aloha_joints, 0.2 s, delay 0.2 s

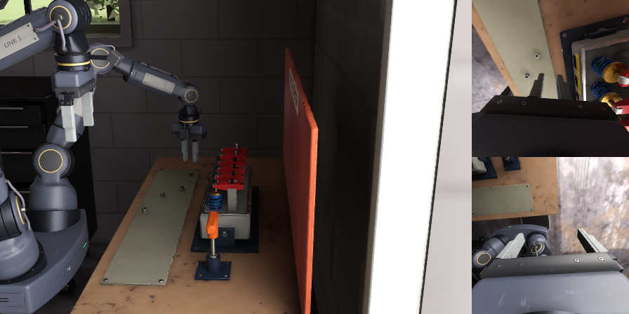R joints -114 15 -118 71 -8 114 -7, 309 -275 437, 0 0 -100, 0 -100 0, 110. L joints 11 21 -18 85 -12 65 49, 444 440 135, 0 0 -100, 95 -32 0, 25. Torso joints 587. Base. Camera 672 -1368 738, -4 95 -32, 100 4 -1
[0.185, 0.371, -0.313, 1.490, -0.218, 1.143, 0.856, 0.23, -1.991, 0.259, -2.052, 1.244, -0.132, 1.991, -0.128, 1.00, 0.587, 0.000, 0.000, 0.000]

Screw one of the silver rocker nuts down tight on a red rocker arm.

[0.239, 0.430, -0.437, 1.618, -0.128, 0.928, 1.234, 0.23, -1.990, 0.258, -2.050, 1.244, -0.133, 1.991, -0.127, 1.00, 0.587, 0.000, 0.000, 0.000]
